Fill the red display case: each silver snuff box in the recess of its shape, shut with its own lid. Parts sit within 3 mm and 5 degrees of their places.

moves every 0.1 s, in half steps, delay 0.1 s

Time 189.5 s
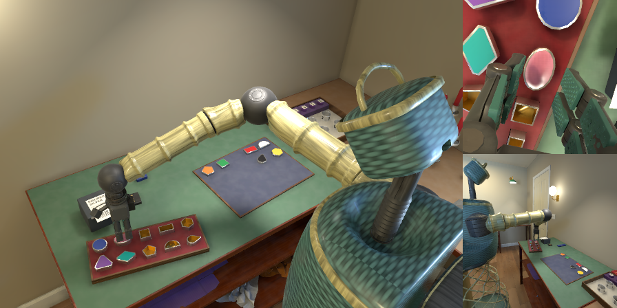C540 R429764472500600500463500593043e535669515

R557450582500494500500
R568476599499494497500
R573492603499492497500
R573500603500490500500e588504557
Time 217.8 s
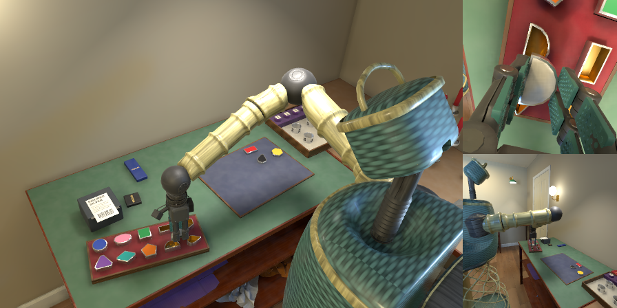C540 R472769468500600500466500594034e562667534

R491510484
R496506494
hold
hold
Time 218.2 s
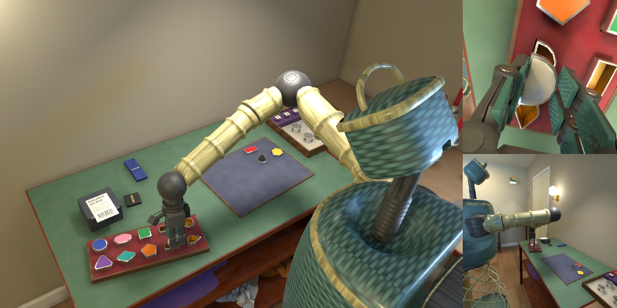C540 R470771466500600500466500594034e560668533

hold
hold
hold
R502500501
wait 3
R493502495
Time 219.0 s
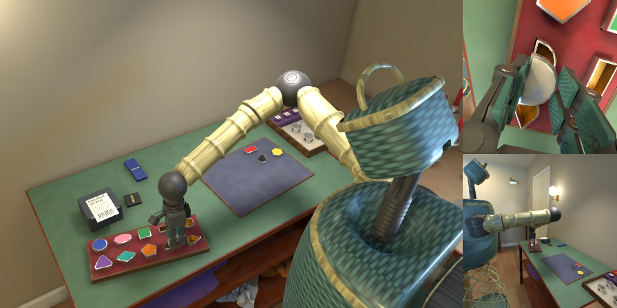C540 R471771466500600500466500594034e560668533

R484504492
R484508492
R488510493
R493510495
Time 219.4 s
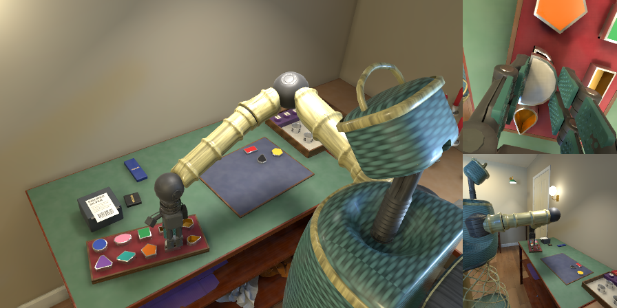C540 R468772465500600500466500594034e557669531

R498510499
R500510500
R500512500
R500516500e499518502
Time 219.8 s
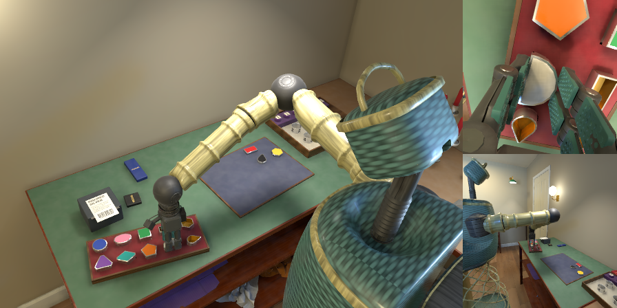C540 R467774465500600500466500594034e556670531

R500520500e499518502
R500518500
hold
hold
